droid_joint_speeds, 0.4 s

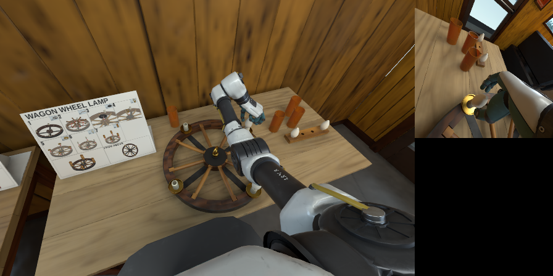R joints 46 8 49 -29 -108 109, 530 -410 928, 3 0 -100, -52 -85 -2, 47, tips 15 16 124, 24 78 125, 7 78 125, -10 40 65, -22 39 59. Torso joints 407. Base. Camera 69 -30 1503, 58 -21 -78, -34 -94 0

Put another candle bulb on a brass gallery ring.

[-0.60, 0.24, 1.14, 0.12, 0.03, -1.00, 0.51, 0.000, 0.000, 0.000, 0.000, 0.000, 0.000, 0.000, 0.000, 0.000, 0.000, 0.000, 0.000, 0.000, 0.000, 0.000, 0.000, 0.000, 0.000, 0.000]
